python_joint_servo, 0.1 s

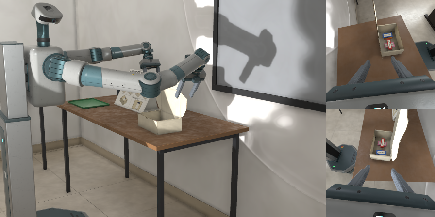R joints 76 42 -51 65 100 -101 -65, 713 -313 245, -4 55 -83, 100 0 -4, 80. L joints 89 26 -77 49 112 -87 -66, 788 162 239, -3 -54 -84, -100 0 4, 79. Torso joints 662. Base. Camera -472 -2202 652, 48 85 -21, 87 -49 0
right.servo_j([1.322, 0.732, -0.887, 1.134, 1.745, -1.771, -1.131])
right.gripper.move(0.080)
left.servo_j([1.550, 0.455, -1.351, 0.856, 1.957, -1.514, -1.151])
left.gripper.move(0.079)
torso.move(0.662)
base.move(0.000, 0.000, 0.000)

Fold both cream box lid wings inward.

right.servo_j([1.408, 0.544, -0.927, 0.845, 1.660, -1.756, -1.236])
left.servo_j([1.550, 0.457, -1.350, 0.860, 1.958, -1.514, -1.149])
